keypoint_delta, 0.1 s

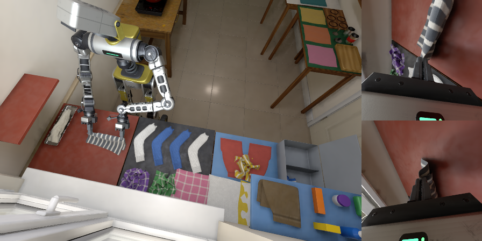R -598 1122 454, -13 72 -68, 13 69 71, 4. L -376 1123 411, -13 72 -68, 13 69 71, 2. Base. Camera 1980, 2 90 44, 100 -2 0

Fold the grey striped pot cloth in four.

R503517518501499500500493494 L503516519500495494501501500 B500500500
